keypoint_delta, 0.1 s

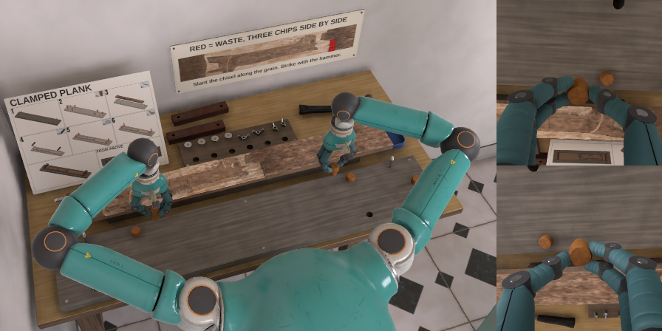R 252 1261 1057, 0 100 1, -95 1 -30, 16, tips 0 -17 144, 12 19 146, -12 12 145. L -247 1263 897, 0 100 0, -95 0 -30, 17, tips 0 18 145, 12 -14 146, -12 -17 146. Base. Camera 1376, 0 77 64, 100 0 0

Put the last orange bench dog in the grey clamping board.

R547501476487500494516500504t500526487i500475489m500483492 L480501455514501503485501494t500472486i500521491m500523490 B500500500
